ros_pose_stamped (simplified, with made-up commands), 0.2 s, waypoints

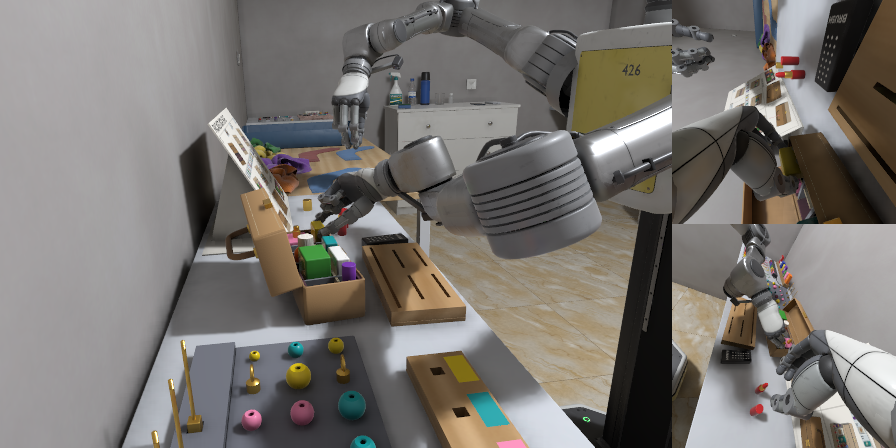R 504 -311 203, 0 0 -100, 50 86 0, 30, tips 15 27 134, 25 74 135, 7 74 135, -11 43 71. L 610 -108 76, 80 7 -60, -13 99 -6, 26, tips 14 -20 134, 16 -76 135, 7 -49 67, -11 -46 60. Base. Camera 698 730 354, -13 -94 -31, -99 15 -3
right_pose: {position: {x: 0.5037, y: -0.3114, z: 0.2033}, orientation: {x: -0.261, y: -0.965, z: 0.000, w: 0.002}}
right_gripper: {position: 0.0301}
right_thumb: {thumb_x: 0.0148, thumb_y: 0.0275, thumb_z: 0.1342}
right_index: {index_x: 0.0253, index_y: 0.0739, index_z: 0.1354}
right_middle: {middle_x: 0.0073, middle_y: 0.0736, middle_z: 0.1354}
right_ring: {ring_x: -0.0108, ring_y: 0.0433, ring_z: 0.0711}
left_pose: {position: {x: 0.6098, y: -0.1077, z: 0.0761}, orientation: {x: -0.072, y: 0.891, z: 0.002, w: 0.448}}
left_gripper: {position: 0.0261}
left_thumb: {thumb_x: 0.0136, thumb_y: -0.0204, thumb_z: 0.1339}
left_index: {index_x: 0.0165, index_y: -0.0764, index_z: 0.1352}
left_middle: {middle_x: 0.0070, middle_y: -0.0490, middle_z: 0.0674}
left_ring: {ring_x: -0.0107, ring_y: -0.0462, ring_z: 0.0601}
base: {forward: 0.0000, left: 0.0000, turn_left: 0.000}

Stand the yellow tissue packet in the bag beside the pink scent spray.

right_pose: {position: {x: 0.5038, y: -0.3115, z: 0.2032}, orientation: {x: -0.261, y: -0.965, z: 0.000, w: 0.003}}
right_gripper: {position: 0.0300}
right_thumb: {thumb_x: 0.0145, thumb_y: 0.0277, thumb_z: 0.1342}
right_ring: {ring_x: -0.0108, ring_y: 0.0435, ring_z: 0.0709}
left_pose: {position: {x: 0.6100, y: -0.1077, z: 0.0760}, orientation: {x: -0.072, y: 0.891, z: 0.001, w: 0.448}}
left_gripper: {position: 0.0118}
left_thumb: {thumb_x: 0.0126, thumb_y: -0.0234, thumb_z: 0.1338}
left_index: {index_x: 0.0165, index_y: -0.0734, index_z: 0.1352}
left_middle: {middle_x: 0.0070, middle_y: -0.0482, middle_z: 0.0680}
left_ring: {ring_x: -0.0106, ring_y: -0.0454, ring_z: 0.0607}
